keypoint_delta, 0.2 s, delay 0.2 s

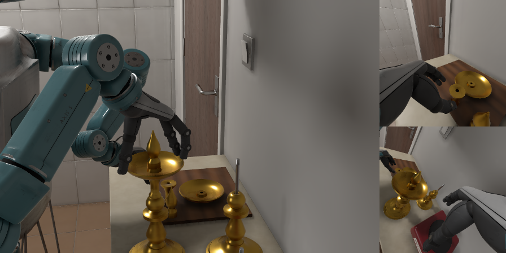R -66 334 726, 0 100 0, 79 0 61, 96, tips 15 -12 123, 21 106 124, 4 106 125. L -94 565 1107, 66 75 -6, -9 0 -100, 54, tips 15 -12 124, 21 -81 125, 4 -81 125. Base. Camera 648, 0 35 94, 100 0 0

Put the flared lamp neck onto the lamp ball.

R500500500t500500500 L512513498501500513498500490t500493500i500505500m500505500
